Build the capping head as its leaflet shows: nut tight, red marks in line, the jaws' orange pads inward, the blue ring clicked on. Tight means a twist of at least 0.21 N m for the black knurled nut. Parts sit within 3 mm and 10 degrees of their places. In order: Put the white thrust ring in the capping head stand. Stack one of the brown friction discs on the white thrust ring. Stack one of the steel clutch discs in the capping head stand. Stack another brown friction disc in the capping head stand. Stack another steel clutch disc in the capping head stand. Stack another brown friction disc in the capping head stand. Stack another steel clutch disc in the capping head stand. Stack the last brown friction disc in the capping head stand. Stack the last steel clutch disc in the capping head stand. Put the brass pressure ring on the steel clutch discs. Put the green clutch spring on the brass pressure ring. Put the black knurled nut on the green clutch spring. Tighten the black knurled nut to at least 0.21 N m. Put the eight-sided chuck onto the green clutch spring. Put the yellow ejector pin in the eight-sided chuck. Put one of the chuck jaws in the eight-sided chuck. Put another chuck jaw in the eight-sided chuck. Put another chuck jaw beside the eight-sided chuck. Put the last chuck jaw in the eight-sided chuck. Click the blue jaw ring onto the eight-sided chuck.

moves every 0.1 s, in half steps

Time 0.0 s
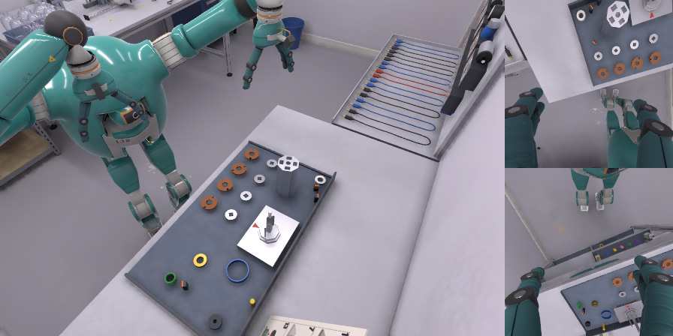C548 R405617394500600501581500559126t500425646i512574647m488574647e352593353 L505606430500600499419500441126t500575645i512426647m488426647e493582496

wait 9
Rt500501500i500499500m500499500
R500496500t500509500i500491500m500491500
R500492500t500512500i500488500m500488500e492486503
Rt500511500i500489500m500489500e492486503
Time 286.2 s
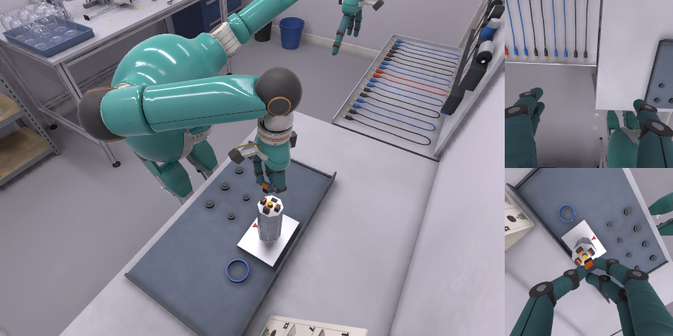C548 R503622347496600504459495591001t500490645i512514647m488502644e432577352 L569606478500600499444500417126t500575645i512426647m488426647e536582536

R527560517
R509546505
R502526501
R499510502498500499500
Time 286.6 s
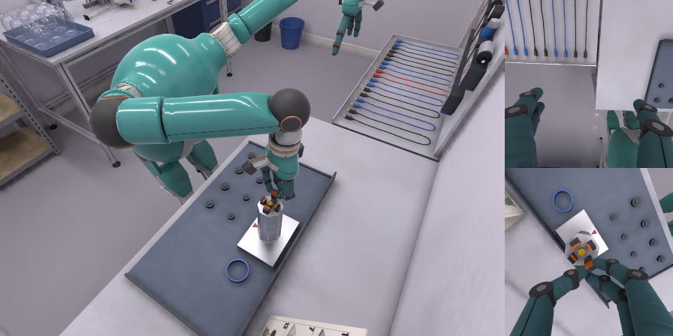C548 R506632350496600504457494590001t500490645i512514647m488502644e434580351 L568606477500600499444500417126t500575645i512426647m488426647e536582536

Rt500505498i500490496
hold
hold
hold
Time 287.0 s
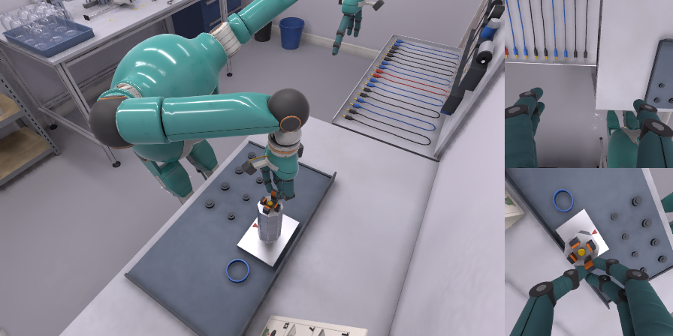C548 R506633350496600503457495590001t500490645i512514647m488502644e434580351 L569606477500600499444500417126t500575645i512426647m488426647e536582536

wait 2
R499504497502498501500
R500508496
R500510496
R501510498
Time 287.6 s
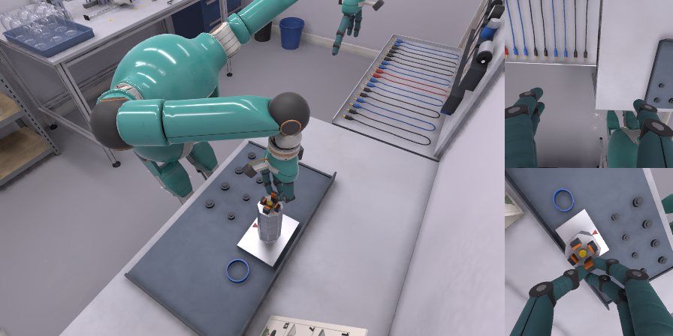C548 R506634349496600504456494590001t500490645i512514647m488502644e434581351 L569606477500600499444500417126t500575645i512426647m488426647e536582536

hold
hold
hold
R500504500
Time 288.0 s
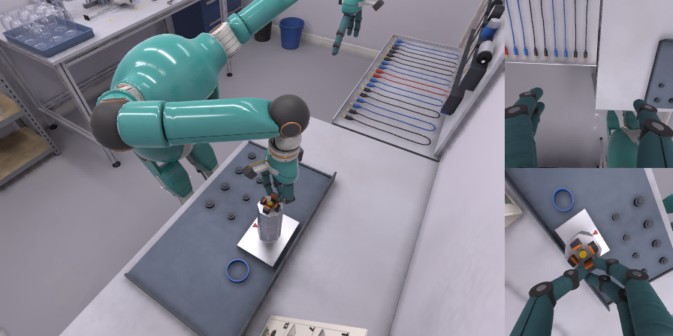C548 R506635349496600504456494590001t500490645i512513647m488502644e434581351 L569606477500600499444500417126t500575645i512426647m488426647e536582536

R500508500
R500510500
R500508500
R500504500501498498500
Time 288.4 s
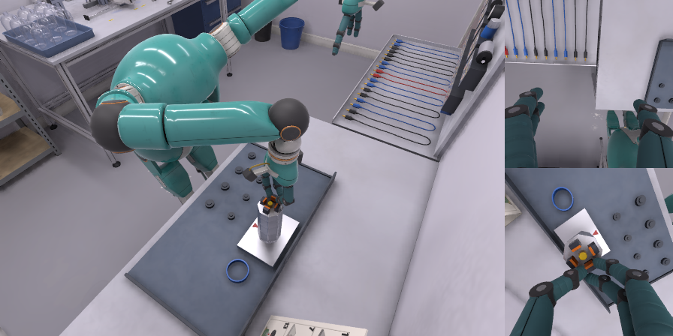C548 R506637349496600504456494590001t500490645i512513647m488502644e434582350 L569606477500600499444500417126t500575645i512426647m488426647e536582536

hold
R500500500500500500500
hold
Rt500504498i500492497
Rt500501499i500497499
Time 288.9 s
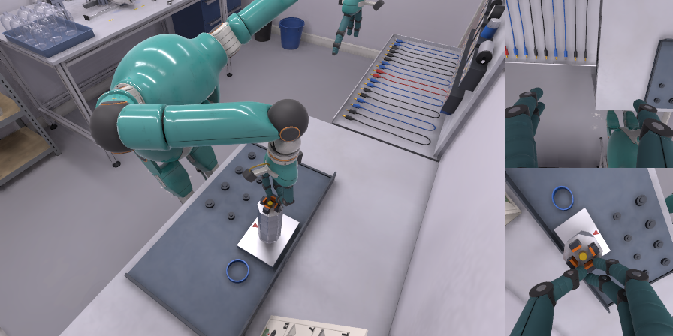C548 R506637349496600504456494589001t500489645i512514647m488502644e434582350 L569606477500600499444500417126t500575645i512426647m488426647e536582536

Rt500499500i500501500m500501500
Rt500498500i500502500m500503500
Rt500497500i500503500m500504500
Rt500497500i500503500m500504500
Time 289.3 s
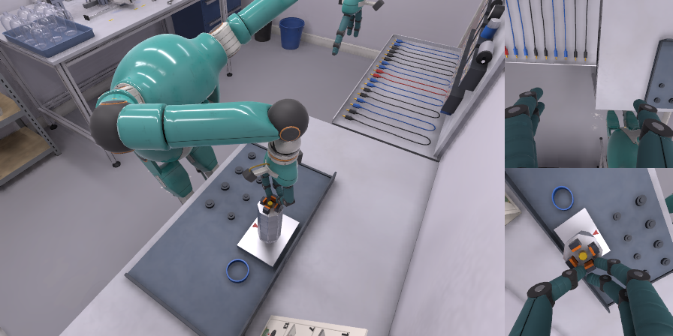C548 R506637349496600504456494589006t500487645i512516647m488504644e434582350 L569606477500600499444500417126t500575645i512426647m488426647e536582536

hold
Rt500498500i500499500
Rt500498500
hold
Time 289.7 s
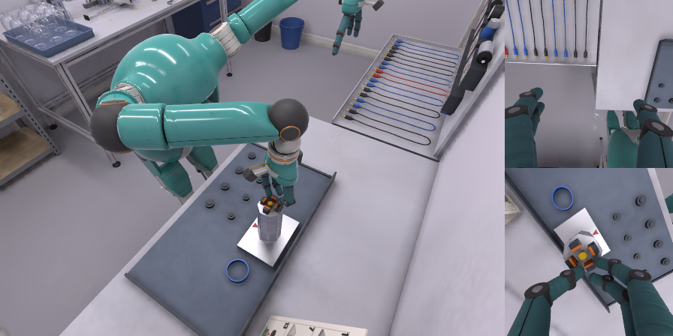C548 R506637349496600504456494589009t500485644i512516647m488506644e434582350 L569606477500600499444500417126t500575645i512426647m488426647e536582536

hold
hold
hold
R500492500
R498482499t500499501
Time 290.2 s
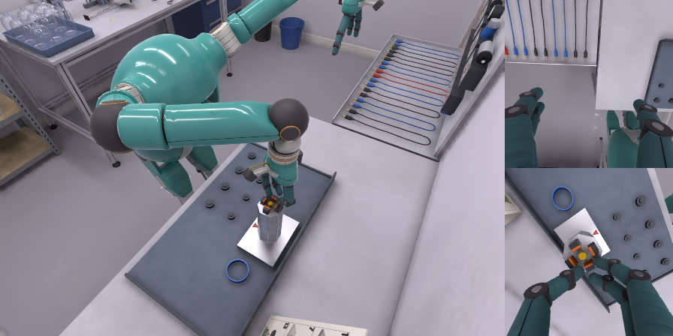C548 R506636349496600504456494590010t500485644i512516647m488507644e434582350 L569606477500600499444500417126t500575645i512426647m488426647e536582536

R500478500
R500480500t500501500m500501500
R500488500t500501500m500506502
Rt500500501m500507502
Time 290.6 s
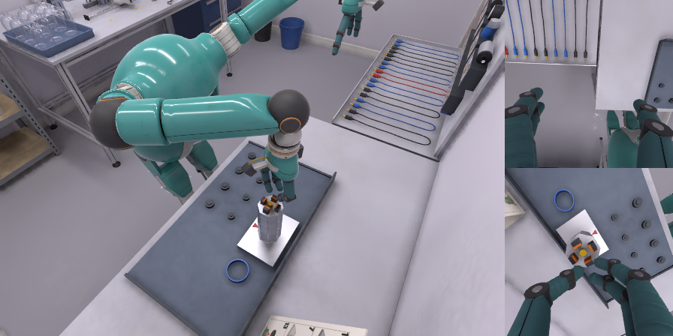C548 R506632349496600504456494590010t500484645i512516647m488508644e434581351 L569606477500600499444500417126t500575645i512426647m488426647e536582536

Rt500499500m500507502
Rt500499500
R500498500t500496500i500503500m500506501
R496490495t500488500i500511500m500513501
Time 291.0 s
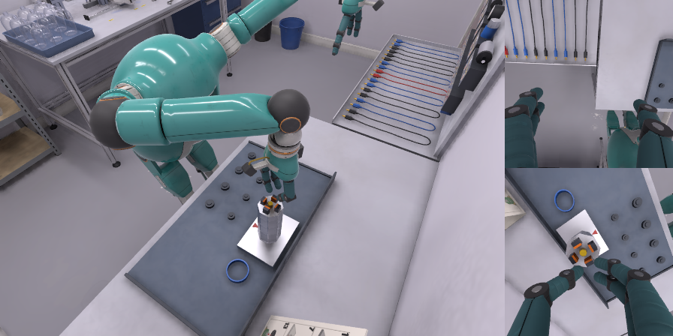C548 R506632349496600504456494590016t500483645i512516647m488515646e434581351 L569606477500600499444500417126t500575645i512426647m488426647e536582536

R489484487t500480500i500519499m500521500
R470488466500498500500t500477500i500523500m500523500
R452496446498494499500m500517500
R438500429498494499500i500510500
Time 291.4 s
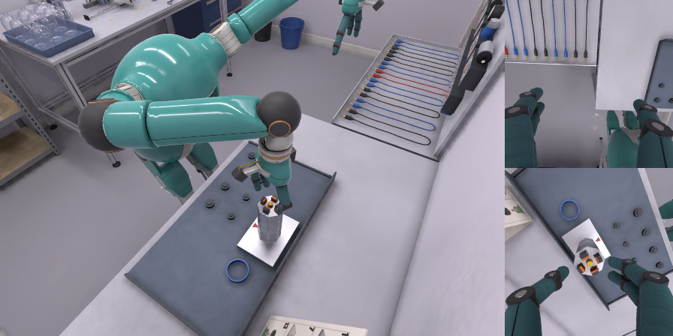C548 R500630342496600504454495589061t500460646i512538647m488538647e429581348 L569606478500600499444499417126t500575645i512426647m488426647e536582536

R432506424498492499500e438508477
R434522427498492499500e440514478
R441542435496492498500e444520478
R455568447496492498500
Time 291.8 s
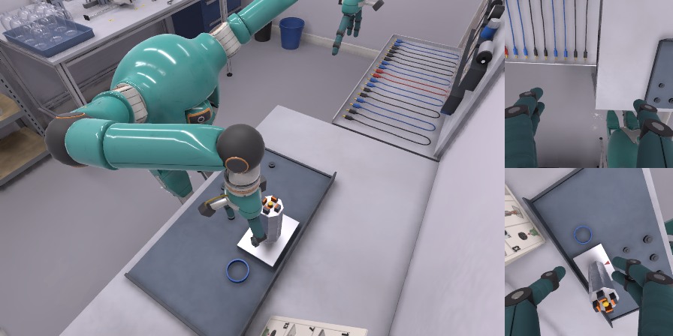C548 R486634327498600502449497586068t500457646i512542647m488541647e415584343 L569606477500600499444499417126t500575645i512426647m488426647e536582536

R468588463497490496500
R480598478499490497500
R490600488498492499500
R496594495498494499500
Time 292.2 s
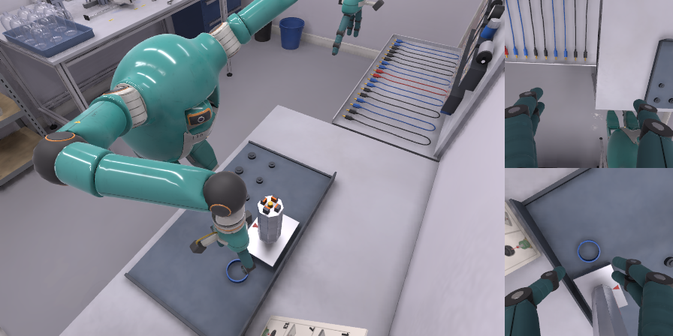C548 R481655321499600501443499582068t500457646i512542647m488542647e410592339 L568606477500600499444500417126t500575645i512426647m488426647e536582536

R498584499499494497500
R500560500e502512496
R500538500
R502516501
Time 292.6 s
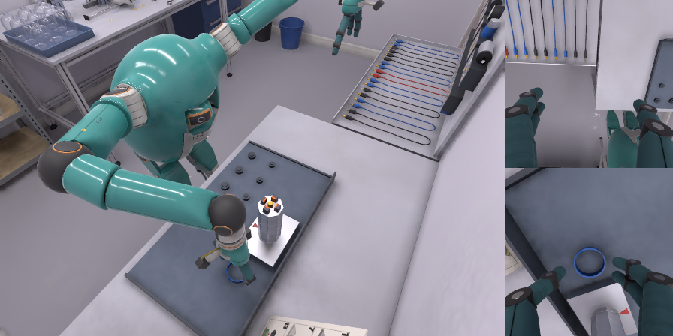C548 R481669321500600501441499581068t500457646i512542647m488542647e410595338 L569606477500600499444500417126t500575645i512426647m488426647e536582536

R500504500
hold
hold
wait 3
R500504500
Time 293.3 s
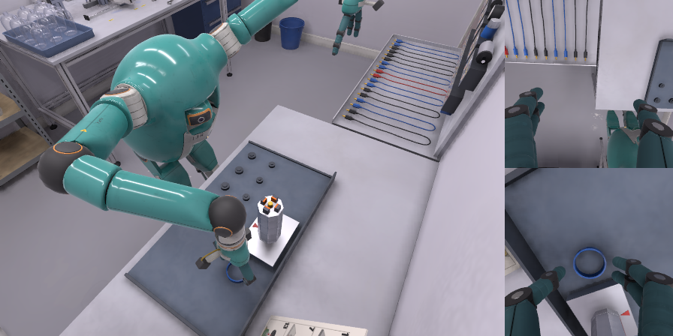C548 R481669321500600501441500581068t500457646i512542647m488542647e410596338 L569606477500600499444500417126t500575645i512426647m488426647e536582536

R502512501
R502522501497500501500
R501530503
R501526503
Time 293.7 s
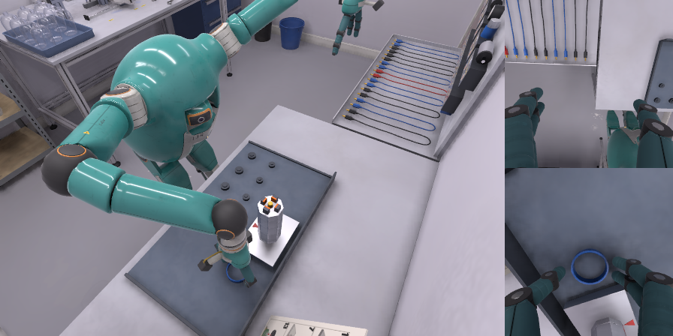C548 R481675321500600499441500581068t500457646i512542647m488542647e411597337 L569606477500600499444500417126t500575645i512426647m488426647e536582536

R500516500
hold
R500502500
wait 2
Rt500501500i500499500m500499500
Rt500509500i500491500m500491500
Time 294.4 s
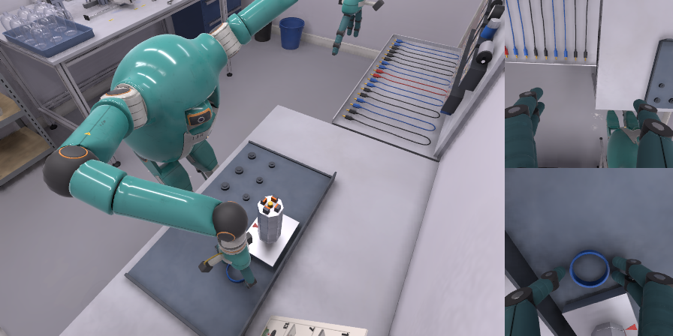C548 R481676321500600500441500581067t500457646i512542647m488541647e411597337 L569606477500600499444500417126t500575645i512426647m488426647e536582536

Rt500502500i500499500m500499500
Rt500505500i500496500m500496500
Rt500508499i500493499m500492499
Rt500512498i500490499m500489499
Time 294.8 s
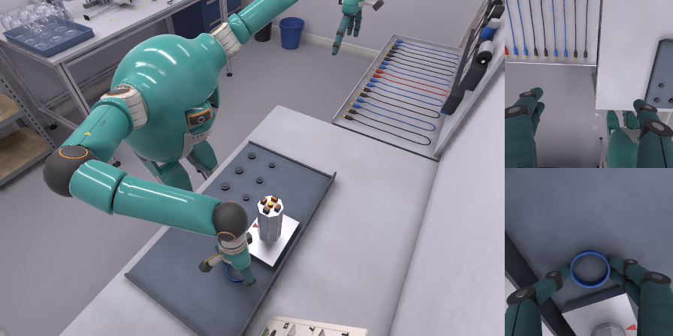C548 R481676321500600500441500581054t500465645i512536646m488536646e411597337 L569606477500600499444500417126t500575645i512426647m488426647e536582536

Rt500511498i500490499m500489499
Rt500510498i500490499m500489499
Rt500510498
hold
Rt500511498
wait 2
R500490500
R500472500
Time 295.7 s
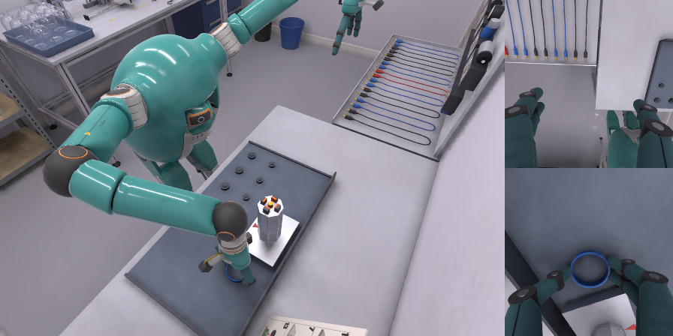C548 R481675321500600500441500581051t500466645i512534646m488534647e411597337 L569606477500600499444500417126t500575645i512426647m488426647e536582536

R500444500
R500422500
R502404501
R504398502e498466512
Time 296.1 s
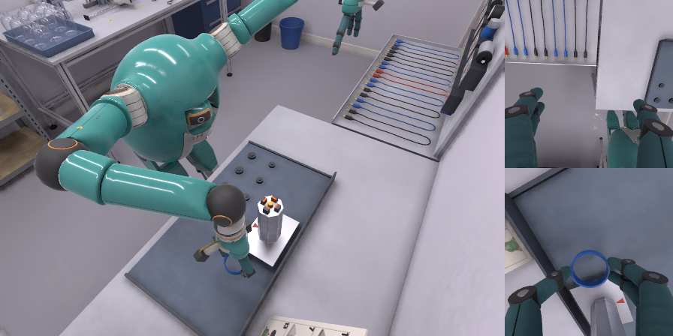C548 R482659321500600499441501581051t500466645i512534646m488534647e409593339 L568606477500600499444500417126t500575645i512426647m488426647e536582536

R507396508e506464514
R512398515e514466516
R524408528e527468518
R537418542
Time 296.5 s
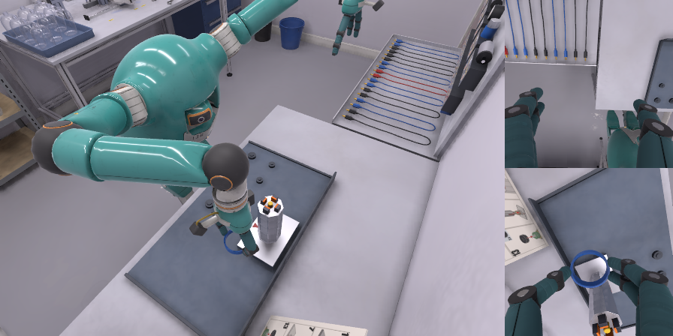C548 R484637324500600499441500581051t500466645i512534646m488534647e412585342 L568606477500600499444500417126t500575645i512426647m488426647e536582535

R552446561
R561476573
R563492574502500501500
R556500565
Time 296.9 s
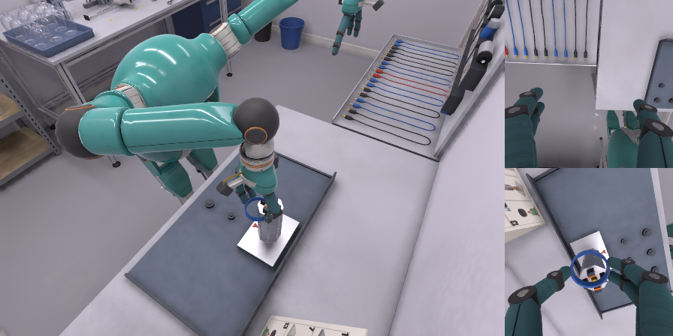C548 R497629339500600500441500581051t500466645i512534646m488534647e423581347 L569606477500600499444500417126t500575645i512426647m488426647e536582535

R537510542
R517518520
R504514505
Re496494503
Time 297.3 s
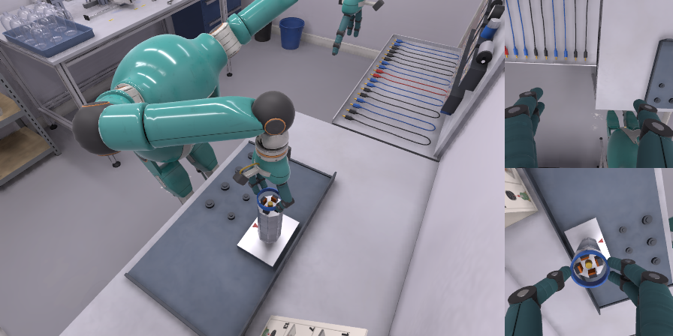C548 R502632345499600500441500581051t500466645i512534646m488534647e428581348 L569606477500600499444500417126t500575645i512426647m488426647e536582535

R500500500
hold
hold
hold
hold
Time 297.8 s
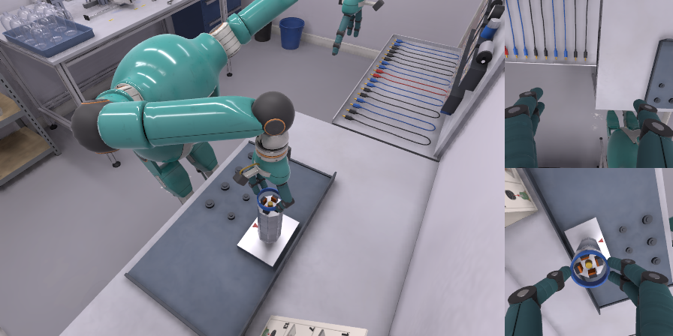C548 R502632345500600500441500581051t500466645i512534646m488534647e428580348 L569606477500600499444500417126t500575645i512426647m488426647e536582536

R501502498
R504506497
R504510497
R503510499
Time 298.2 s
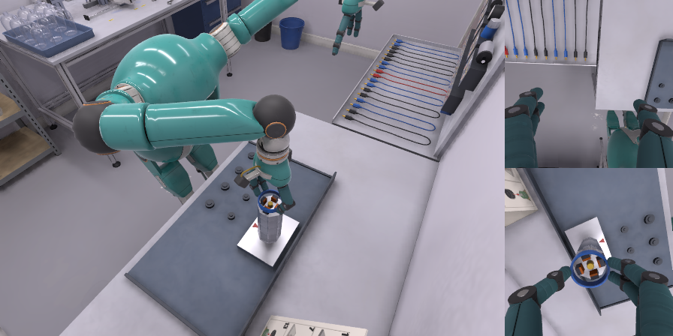C548 R503634344500600500441500581051t500466645i512534646m488534647e428581348 L569606477500600499444500417126t500575645i512426647m488426647e536582536

R500510500
R500508500
R500504500
hold
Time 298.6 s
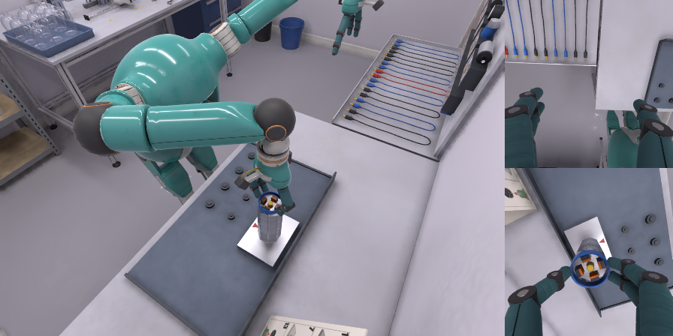C548 R503635345500600500441500581051t500466645i512534647m488534647e428581348 L569606477500600499444500417126t500575645i512426647m488426647e536582536

hold
R500500500
hold
R500504500
R500508500
R500512500
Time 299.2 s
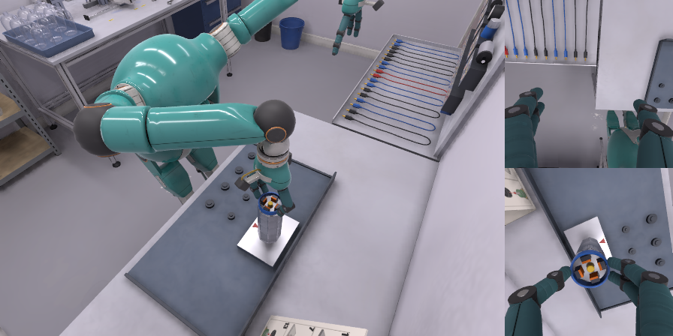C548 R503636345500600500441500581051t500466645i512534647m488534647e428582348 L569606477500600499444500417126t500575645i512426647m488426647e536582536

R500512500
R500512500
R500510500
R500508500501500503500
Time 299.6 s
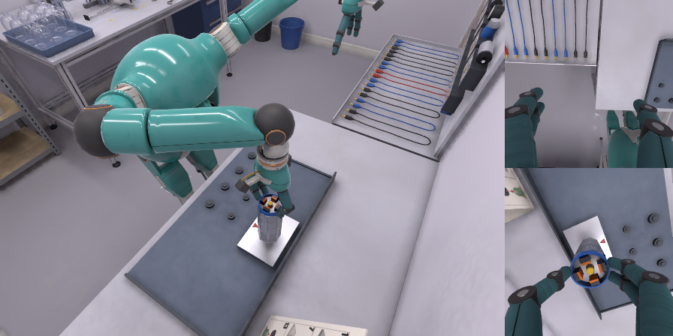C548 R503638345500600500441500581051t500466645i512534646m488534647e428582347 L568606478500600499444500417126t500575645i512426647m488426647e536582536

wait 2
R498502499
R498498499
R500496500
R500494500
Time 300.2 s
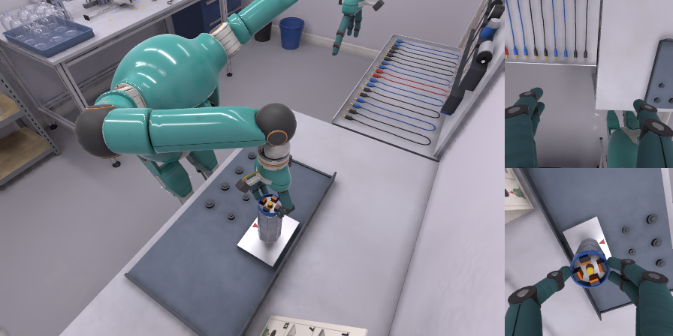C548 R503637345499600500441499581051t500466645i512534647m488534647e428582348 L569606477500600499444500417126t500575645i512426647m488426647e536582536

R500494500
R500494500
hold
hold
hold
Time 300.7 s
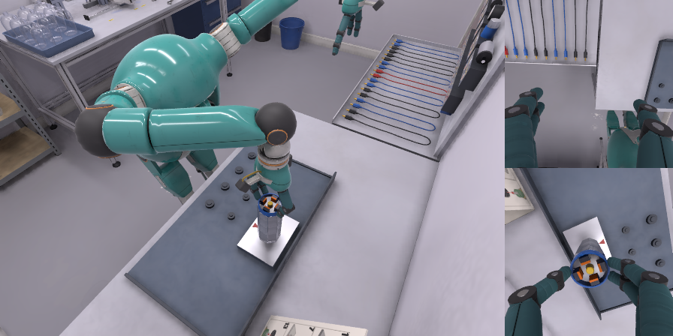C548 R503637345499600500441499581051t500466645i512534647m488534647e428582348 L569606477500600499444500417126t500575645i512426647m488426647e536582536

R500500500
R500502500
R500504500
hold
R500502500
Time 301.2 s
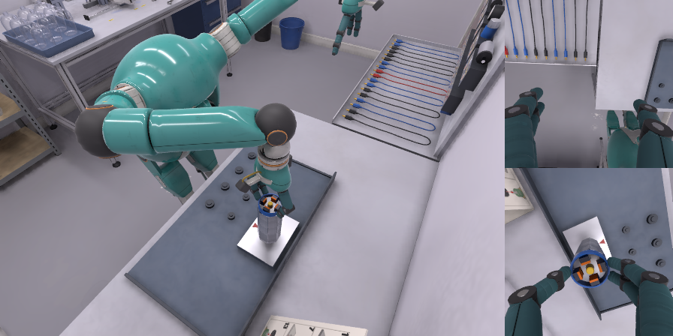C548 R503637345499600500441499581051t500466645i512534647m488534647e429582348 L568606477500600499444500417126t500575645i512426647m488426647e536582536

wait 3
R500502500t500508499i500493499m500493499
Rt500503500i500498500m500498500
Rt500499500i500501500m500501500
Rt500498500i500502500m500502500
Rt500497500i500503500m500503500
Rt500496500i500504500m500504500
Rt500492500i500507500m500507500
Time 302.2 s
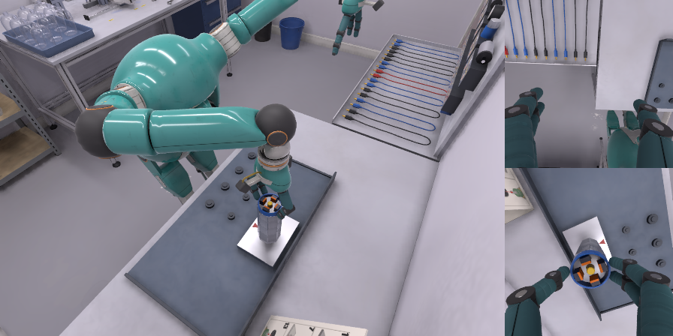C548 R503638345499600500441499581058t500463645i512537647m488538647e429583348 L569606477500600499444500417126t500575645i512426647m488426647e536582536

R500500500m500505500
hold
hold
hold
hold
